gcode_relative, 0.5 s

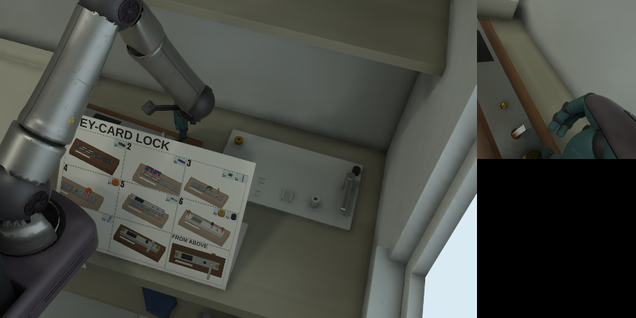R 552 -36 898, 1 1 -100, 79 61 1, 23, tips 18 32 123, 23 70 125, 6 70 125, -10 40 66, -21 39 60. Base. Camera -359 -563 1938, 63 26 -73, 46 -88 9

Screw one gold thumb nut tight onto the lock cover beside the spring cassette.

G91 G1 X-0.7 Y-1.2 Z0.2 A0.0 B0.3 C4.7 S37.7
M100 (thumb) -4.0 30.3 1.7
M100 (base) -0.6 -0.3 -0.1
